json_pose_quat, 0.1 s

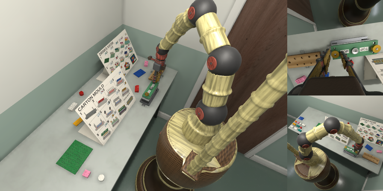R 463 -315 113, 0 0 -100, -7 100 0, 37. Base. Camera 79 556 993, 31 -58 -75, -81 -57 11
{"arm": {"position": [0.463, -0.315, 0.113], "rotation": [0.000, -0.033, 0.999, 0.002], "gripper": 0.037}, "base": [0.000, 0.000, 0.000]}

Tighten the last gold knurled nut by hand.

{"arm": {"position": [0.462, -0.315, 0.113], "rotation": [0.001, -0.270, 0.963, 0.001]}}
